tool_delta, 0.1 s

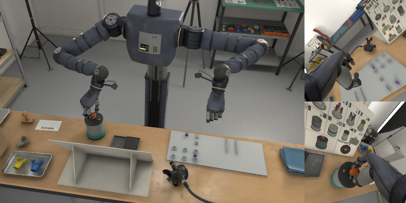R -272 967 988, 1 100 -1, -57 0 -82, 21, tips 15 26 124, 23 62 125, 6 63 126, -10 40 59, -21 40 53. L 288 878 889, 0 100 1, 27 -1 96, 15, tips 17 -26 107, 17 -68 108, 6 -43 74, -10 -41 66, -22 -39 60. Base. Camera 1112, 2 66 75, 100 -3 0

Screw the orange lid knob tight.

R500498500500499483502t500498500i500502500m501503500r500500501l500500501 L500501500500500500501i500500500m500500500l500500500
